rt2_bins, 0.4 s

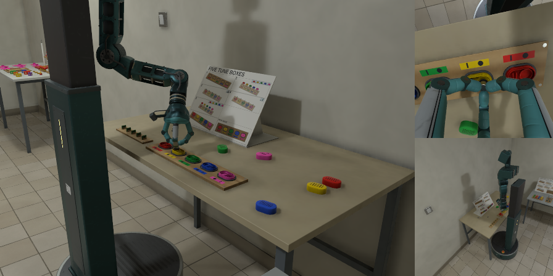R 170 -196 34, -4 0 -100, 65 76 -3, 10, tips 0 -14 136, 11 6 136, -11 6 136. Base. Camera -539 -1241 495, 60 73 -32, 77 -63 0

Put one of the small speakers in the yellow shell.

0 128 128 121 128 128 128 255 128 128 128 129 128 127 128 128 128 128 128 128
